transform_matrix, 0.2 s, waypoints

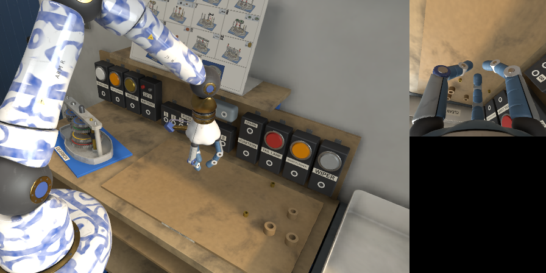R 490 -113 131, 6 0 -100, 100 -2 6, 22, tips 0 -19 147, 16 9 146, -16 9 147. Base. Camera -125 -476 685, 72 42 -55, 54 -84 7
matrix: 0.016 0.998 0.063 0.490 1.000 -0.016 0.005 -0.113 0.006 0.062 -0.998 0.131; gripper: 0.022; thumb: 0.000 -0.019 0.147; index: 0.016 0.009 0.146; middle: -0.016 0.009 0.147
base: 0.000 0.000 0.000

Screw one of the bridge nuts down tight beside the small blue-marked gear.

matrix: 0.055 0.997 0.050 0.493 0.998 -0.055 0.002 -0.211 0.005 0.050 -0.999 0.113; index: 0.017 0.010 0.146; middle: -0.017 0.009 0.147
